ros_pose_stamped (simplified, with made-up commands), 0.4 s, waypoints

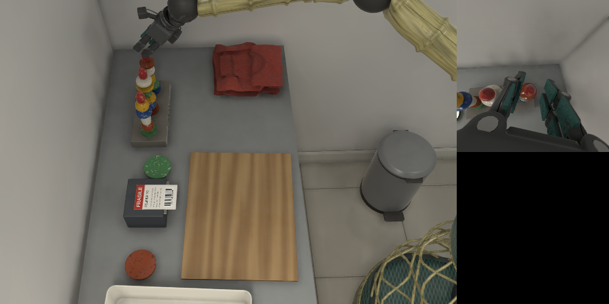R 1116 -371 243, 59 -11 -80, -18 -98 0, 39. Base. Camera 688 596 1234, 10 -54 -84, -98 -18 -1
pose: {position: {x: 1.1156, y: -0.3708, z: 0.2434}, orientation: {x: 0.944, y: -0.085, z: 0.318, w: 0.031}}
gripper: {position: 0.0390}
base: {forward: 0.0000, left: 0.0000, turn_left: 0.000}

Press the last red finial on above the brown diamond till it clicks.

pose: {position: {x: 1.0663, y: -0.3623, z: 0.2995}, orientation: {x: 0.945, y: -0.087, z: 0.315, w: 0.029}}
gripper: {position: 0.1120}
